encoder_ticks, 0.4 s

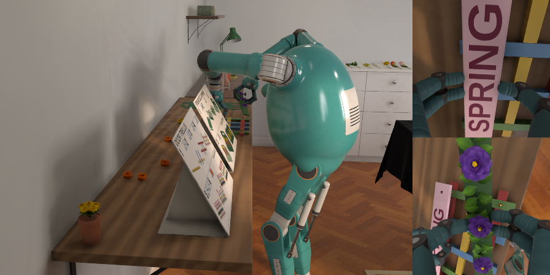R joints 105 77 -101 133 -117 61 45, 442 -209 113, 42 3 -91, -66 -68 -33, 27, tips 0 -24 129, 12 20 131, -12 21 130. L joints 104 23 -94 72 -81 71 -81, 501 -37 46, 1 0 -100, -86 -51 -1, 43, tips 0 30 130, 12 -29 131, -12 -29 131. Torso joints 468. Base. Camera -796 1867 582, 56 -79 -27, -82 -58 1
3248,2921,895,3559,715,2742,2558,27,0,-24,129,12,20,131,-12,21,130,3231,2310,977,2864,1130,2855,1121,43,0,30,130,12,-29,131,-12,-29,131,468,0,0,2048

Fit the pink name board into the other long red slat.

3248,2921,895,3560,715,2742,2559,12,0,-18,126,12,16,129,-12,16,128,3223,2307,973,2857,1125,2849,1111,28,0,22,127,12,-22,129,-12,-22,129,468,0,0,2048
